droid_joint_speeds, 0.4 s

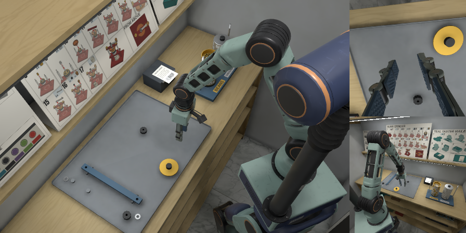R joints -37 28 3 120 -3 31 -3, 359 271 129, 3 2 -100, -72 70 -1, 40. Torso joints 385. Base. Camera -323 571 1252, 55 -22 -81, -37 -93 0

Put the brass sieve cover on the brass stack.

[-0.39, 0.28, 0.05, -0.16, -0.10, -0.04, 0.24, 0.71, 0.000, 0.000, 0.000, 0.000]
